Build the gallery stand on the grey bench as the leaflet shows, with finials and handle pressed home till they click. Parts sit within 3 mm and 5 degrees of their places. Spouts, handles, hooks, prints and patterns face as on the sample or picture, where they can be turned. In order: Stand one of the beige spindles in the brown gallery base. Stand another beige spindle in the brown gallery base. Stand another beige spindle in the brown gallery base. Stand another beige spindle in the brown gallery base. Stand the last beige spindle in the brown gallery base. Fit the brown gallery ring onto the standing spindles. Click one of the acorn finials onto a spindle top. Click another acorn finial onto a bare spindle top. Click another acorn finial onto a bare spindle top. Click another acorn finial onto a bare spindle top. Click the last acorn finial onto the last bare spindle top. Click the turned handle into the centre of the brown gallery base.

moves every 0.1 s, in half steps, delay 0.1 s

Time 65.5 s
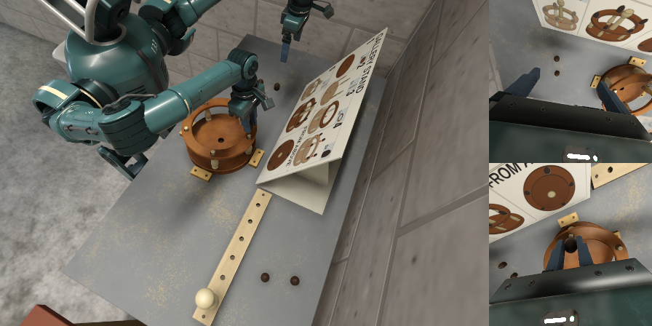C561 R508662374513599490441500420023e448601326 L541645440500600500455500410110e504614501

hold
R500518500
R502538501
R502542504
R502536501
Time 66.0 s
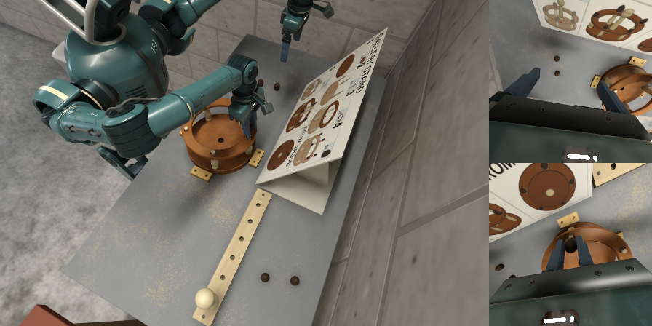C561 R508668374513599489441500420023e450604326 L541645440500600500455500410110e504614501

R500530500501500498500
R500522500
R500510500
hold
hold
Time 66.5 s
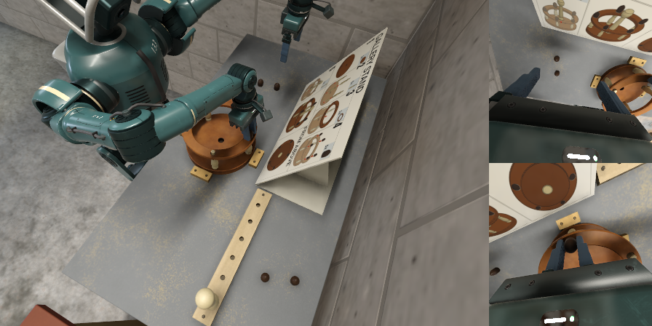C561 R508673374514598490440500420023e451606325 L541645440500600500455500410110e504614501

R500508500
R500516500
R500518500
R498518499
R498520499
hold
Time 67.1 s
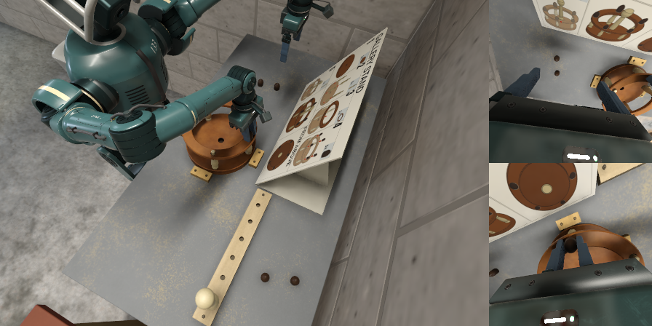C561 R508674374515598490440501420023e451607325 L541645440500600500455500410110e504614501

hold
R499510502
R499504502501500503517
R499502502
hold
hold
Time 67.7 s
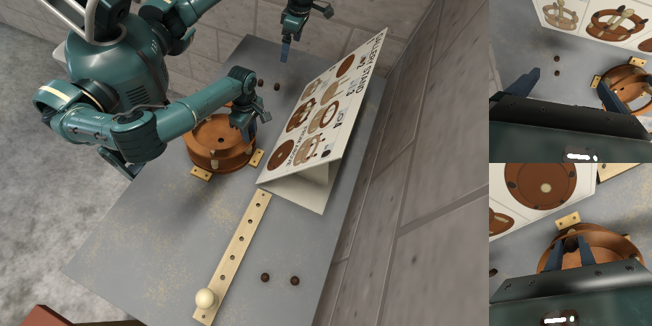C561 R508675374514599490441500420038e451607325 L542645440500600500455500410110e504615501

R501498498
hold
hold
hold
R500476500e494482506
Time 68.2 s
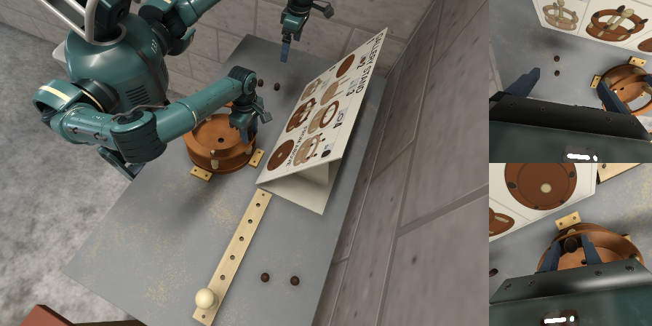C561 R508674374514599490440500420040e451607325 L541645440500600500455500410110e504614501

R500452496
R503450476500502500500
R505460449
R510476419500504500500
R512492400500504500500
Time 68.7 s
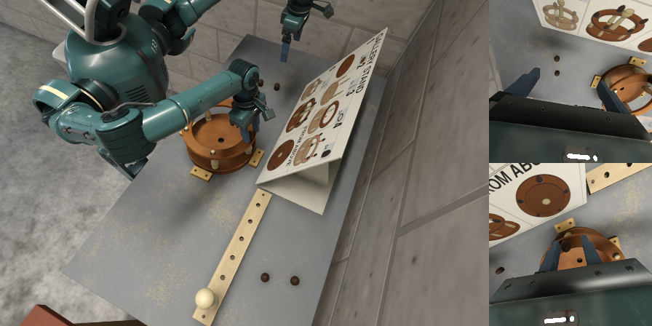C561 R509664363514599490439500421040e445603320 L541645440500600500455500410110e504614501

R512504392500504500500
R513510391500506500500
R513514391497506501500
R512518392497506501500e474516465
R512520392500506500500e475516468
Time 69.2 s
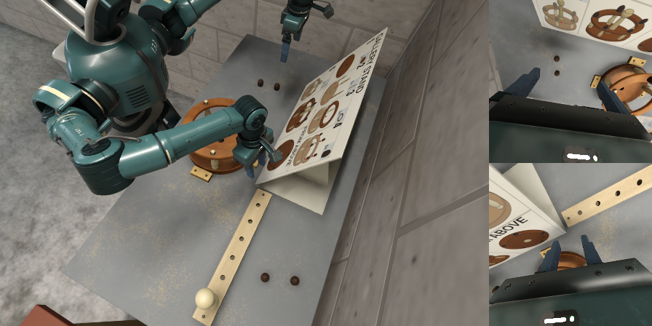C561 R512666333513598489435500424040e438608308 L541645440500600500455500410110e504614501

R512520392500504500500
R511524394500504500500
R511526394498506499500
R511530394498506499500
R513530395500504500500
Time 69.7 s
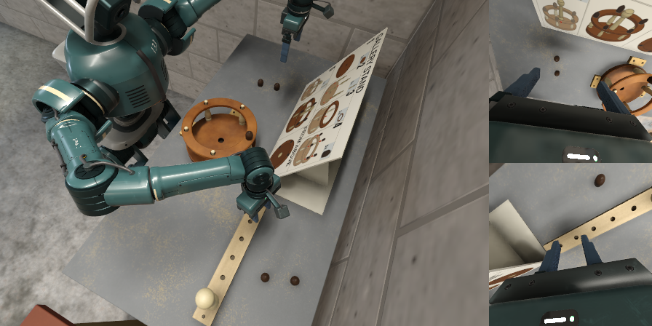C561 R515673304513599488431500427040e434616301 L541645440500600500455500410110e504614501

R511534397500504500500
R510538399498506499500
R510546403498506499500
R512552411498504499500
R510554438498504499500
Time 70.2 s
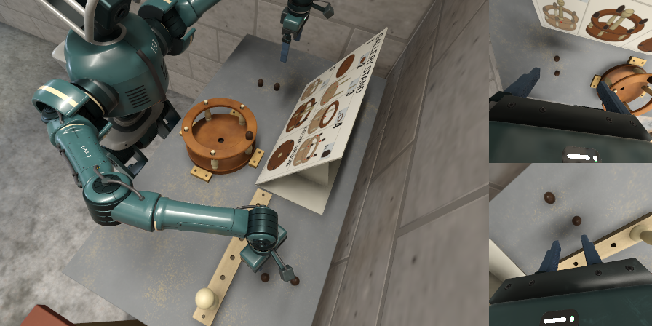C561 R518685276512599488428500430040e438627301 L541645440500600500455500410110e504614501

R504550467
R503532488
hold
R502500501
hold
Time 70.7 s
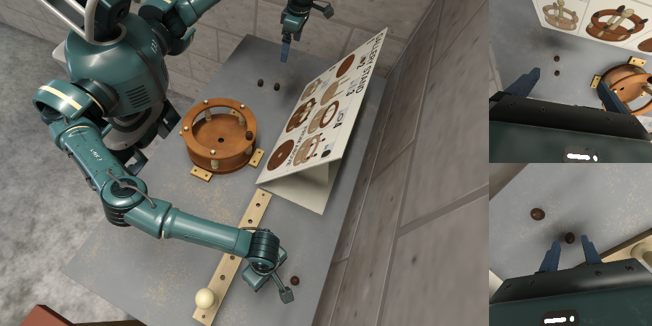C561 R518692272512598487427500431040e440632302 L541645440500600500455500410110e504614501

hold
R504514500
R506528501
R505536503
R503534502
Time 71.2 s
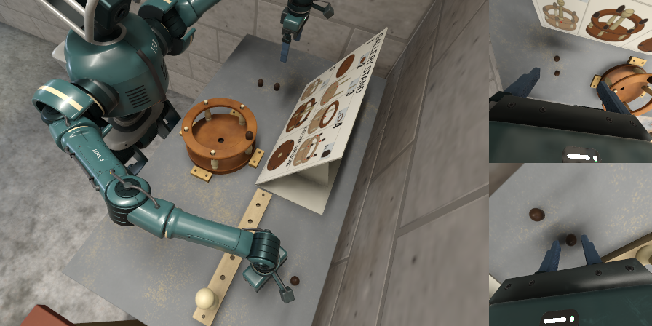C561 R519697272512598487427500431040e442634303 L542645440500600500455500410110e504614501

R502532501
R500526500
R500514500
R500504500
hold
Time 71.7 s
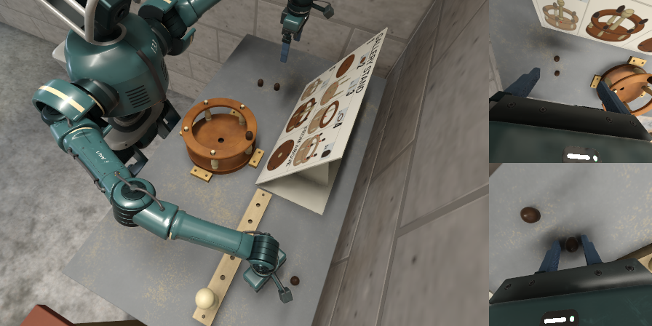C561 R519702272512598487427500431040e443637304 L541645440500600500455500410110e504614501

R500500500500500500460
hold
hold
hold
hold
hold
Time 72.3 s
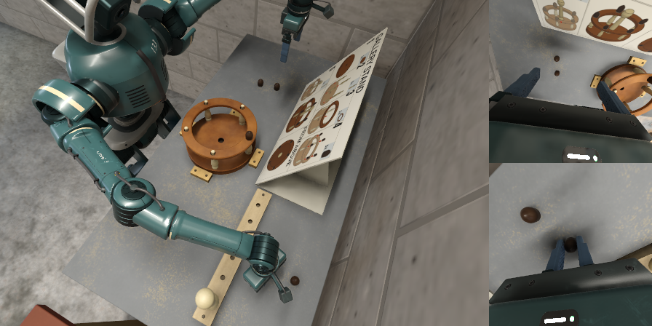C561 R519702272512598487427500431023e443637304 L541645440500600500455500410110e504614501

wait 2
R497478505500502500500
R492454514500506500500
R479436534500510500500e468444476
R466432556502514501500e456432473
R456436569502516501500e453438474
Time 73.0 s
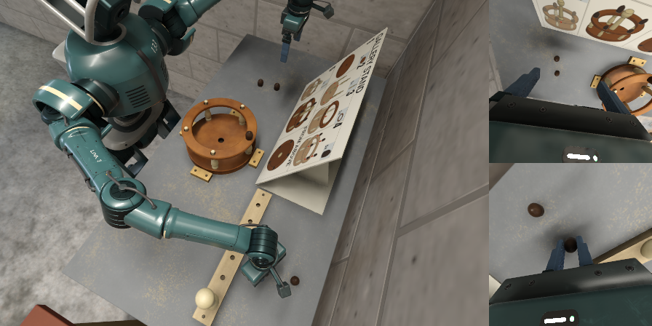C561 R516692278512598486424500435023e436626299 L541645440500600500455500410110e504615501

R453442577502516501500
R453450581502516501500
R450456586502516501500
R450458586499516502500
R448460585499516502500
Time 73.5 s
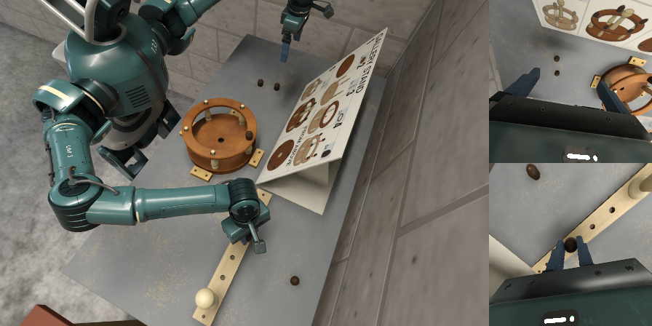C561 R504677300510598485415500448023e424614295 L541645440500600500455500410110e504614501

R447464587502516501500
R447468590502516501500e484464507
R449470591502516501500e490462513
R448470593502516501500e495466516
R446472591502516501500e498468518
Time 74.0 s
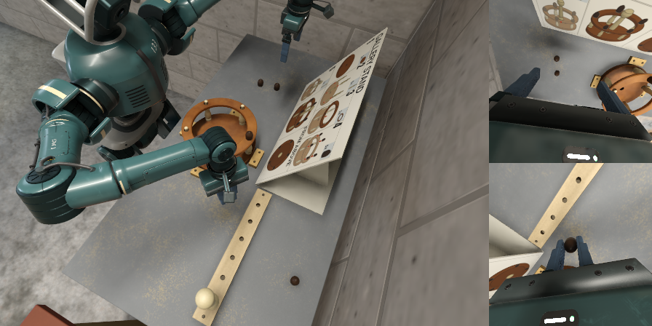C561 R489668324507598484408500461023e420605297 L541645440500600500455500410110e504615501

R447474590502516501500e504466521
R446476591502516501500
R446478591500516500500
R446480591500516500500
R446482591502516501500e518460544
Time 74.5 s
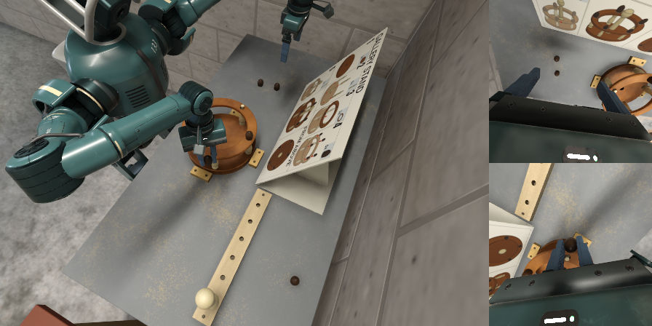C561 R475662349505598483403501475023e423595305 L541645440500600500455500410110e504614501

R446484591502516501500e519458549
R446486591502516501500e520460555
R447490590502516501500e521464557
R451496585502514501500e522468560
R464510562502510501500
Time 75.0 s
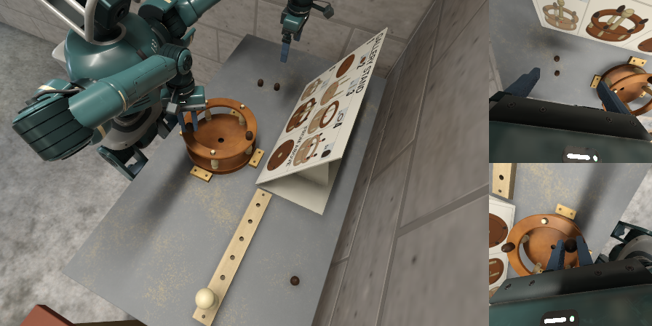C561 R460658374502598482400500490023e428584320 L541645440500600500455500410110e504614501

R480520537502506501500
R492518516
R499508506
hold
hold
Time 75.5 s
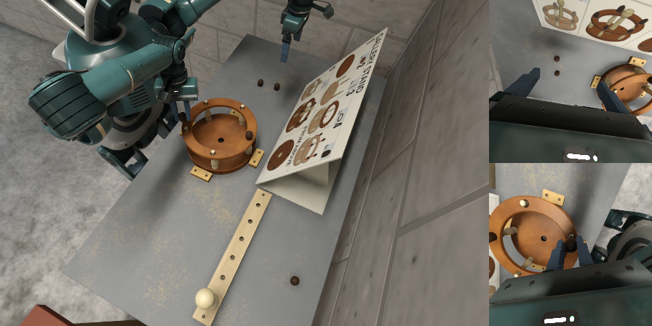C561 R456662381501599483400500494023e431584324 L541645440500600500455500410110e504614501

hold
R501518498
R500538500
R500542500
R502538501
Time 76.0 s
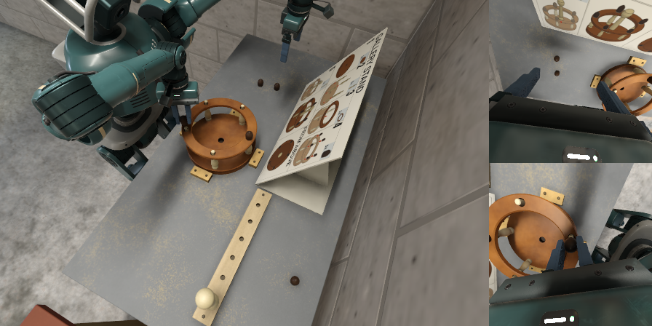C561 R456668381501599483400500494023e434585325 L541645440500600500455500410110e504614501

R500530500
R500520500
R500510500
hold
hold
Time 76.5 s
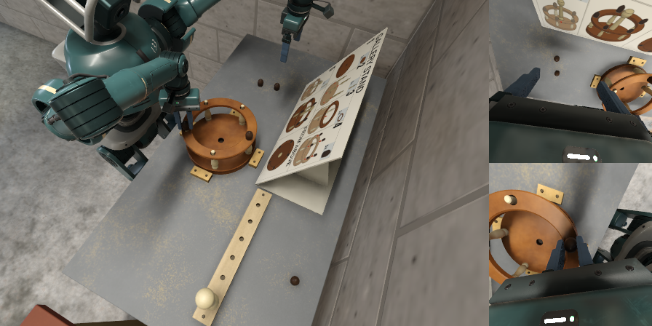C561 R457673381501599483400500494023e436587325 L541645440500600500455500410110e504614501

hold
R500508500e500496507
R500516500e504498509
R499518502e507504507
R499516502
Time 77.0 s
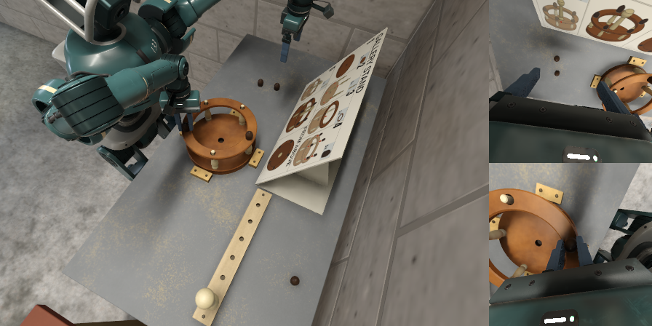C561 R457675381501598483400500494023e437587327 L541645440500600500455500410110e504614501

R500516500
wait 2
R500508500
R500504500500500500517
R500502500
hold
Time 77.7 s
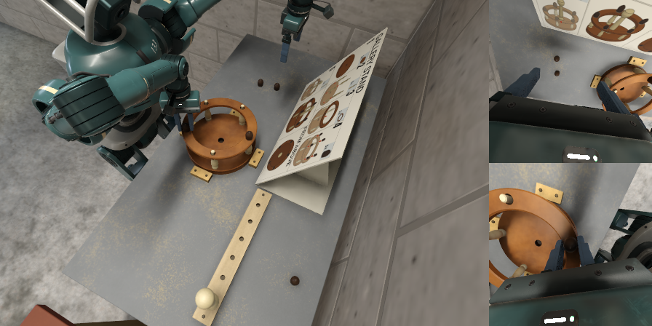C561 R457675381501598483400500494036e437587327 L541645440500600500455500410110e504615501

hold
hold
hold
R500476500
R502452497
R515444479498496499500
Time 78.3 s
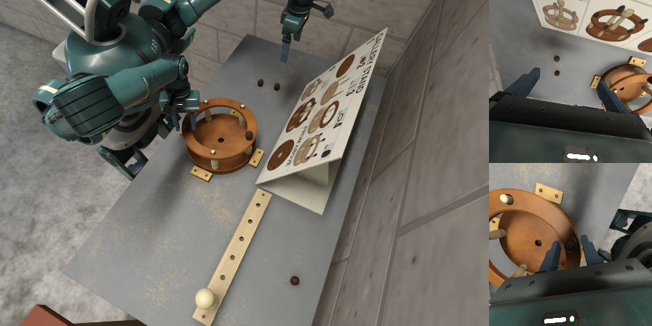C561 R457671381501598483400500494040e435586325 L542645440500600500455500410110e504614501

R532450459494492499500
R550464434490488496500
R562480418489486495500e476510462
R566492411489486495500e481516462
R567500410489486495500e486520466
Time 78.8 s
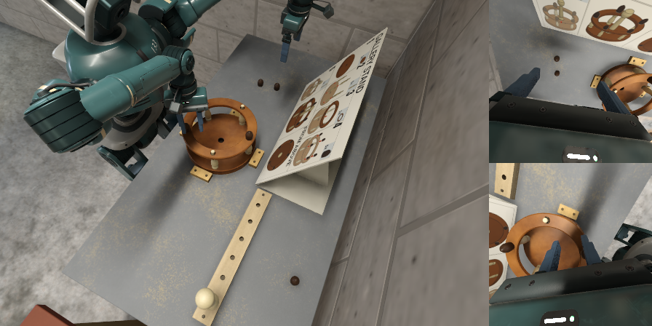C561 R468661365506597476401502484040e428588315 L541645440500600500455500410110e504614501

R568506412489484495500e491522469
R568510412488484493500e494524471
R568512412488484493500e495524474
R569514411489484495500e497526477
R569514411489484495500e501526479
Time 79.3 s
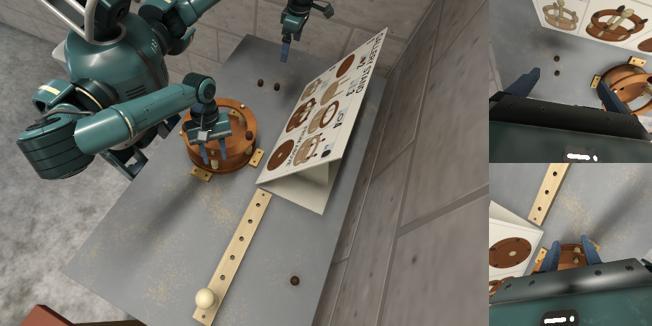C561 R486663341514594468405504470040e426595307 L541645440500600500455500410110e504615501

R567516414490486494500e503526480
R567518414488486493500e505526484
R567522414487484494500e508528486
R568522415489484495500e512528488
R568522415490484494500e513530489
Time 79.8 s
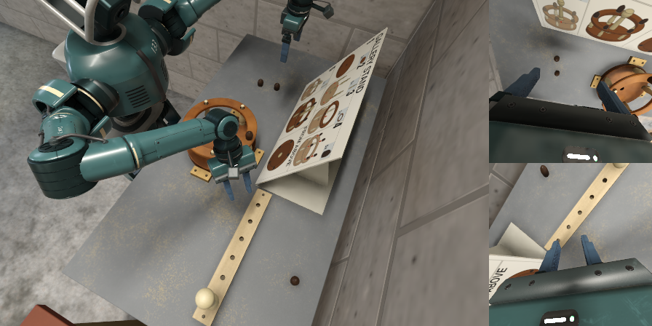C561 R504667316523589461410504457040e428602303 L541645440500600500455500410110e504614501

R568526415490484494500e516532493
R568528415490484494500e519534495
R568528415488484493500
R567528417488484493500
R568534420490484494500
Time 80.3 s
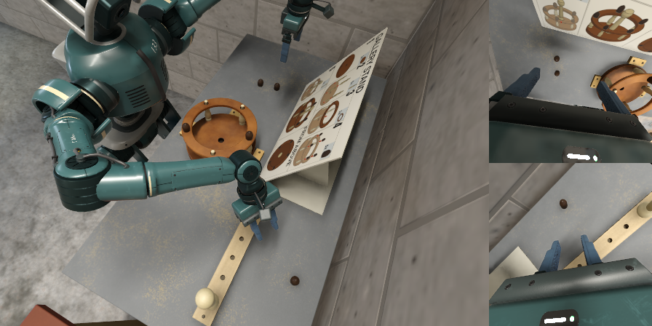C561 R522674292532584456417503444040e434612302 L541645440500600500455500410110e504614501

R567536421490484494500
R566542423488484493500
R559546431490484494500
R544550452491488495500
R528548473493492496500
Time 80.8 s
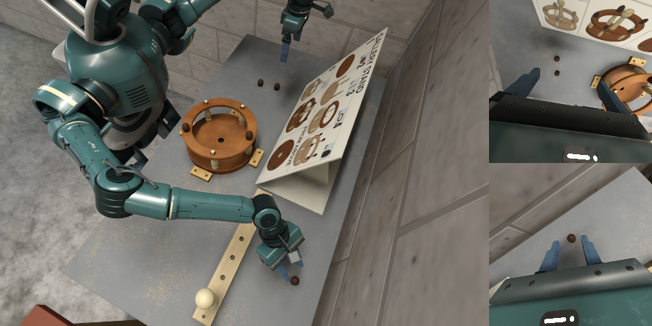C561 R538685271542578454426500433040e443627305 L541645440500600500455500410110e504614501

R515530491
R507510500
R502502504
R501502503
hold
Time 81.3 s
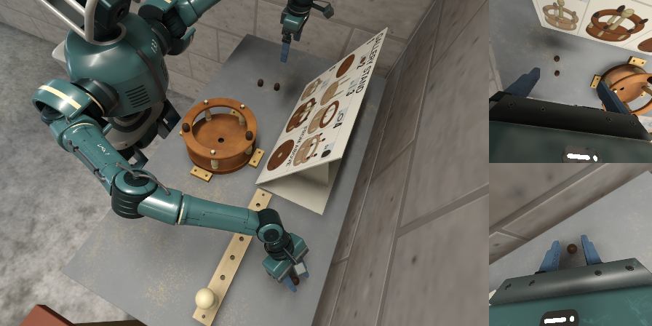C561 R540691269544577453427499431040e444631306 L541645440500600500455500410110e504614501

hold
R503514502
R506526501
R506534501
R503534502
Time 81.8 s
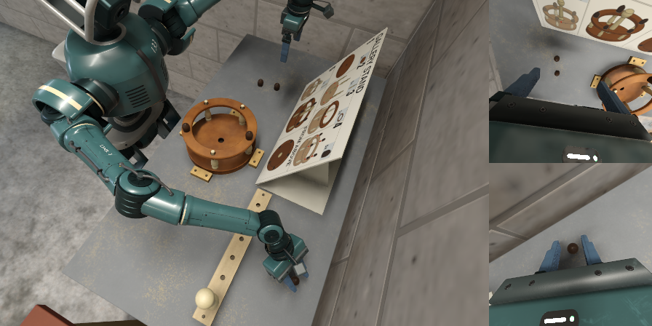C561 R541695268544577453427500431040e446634307 L542645440500600500455500410110e504614501

R501534503
R500526500
R498516499
R500504500
hold
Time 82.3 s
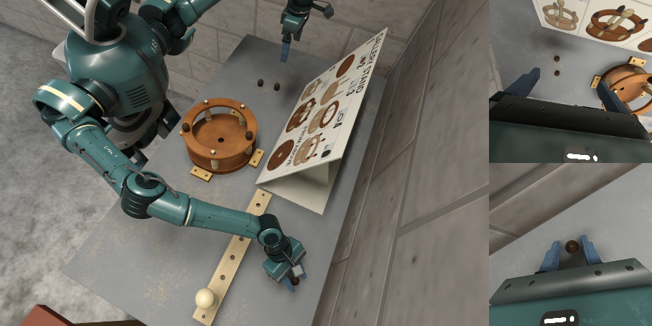C561 R541701269544577453427499431040e447637308 L541645440500600500455500410110e504614501

R500500500500500500460
R500500500
hold
hold
hold
hold
